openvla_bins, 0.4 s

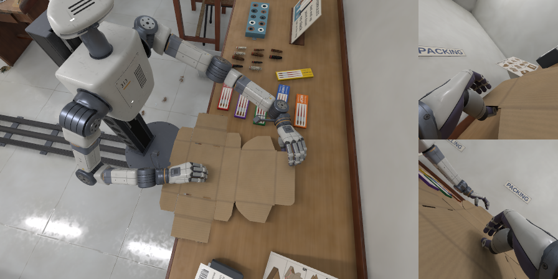R -29 136 879, 77 25 59, 63 -43 -64, 12, tips 16 35 124, 21 61 125, 4 62 125, -12 61 122, -27 64 109. L 310 82 829, 13 98 13, -5 -13 99, 43, tips 16 -18 124, 21 -76 125, 4 -76 125, -12 -77 122, -27 -79 109. Base. Camera 1676, -3 -42 -90

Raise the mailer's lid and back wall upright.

128 128 129 128 128 128 105 127 126 128 128 128 128 128 128 128 128 128 128 128 128 128 108 104 78 130 135 143 136 127 132 128 128 126 128 128 126 128 128 126 128 128 126 128 128 128 128
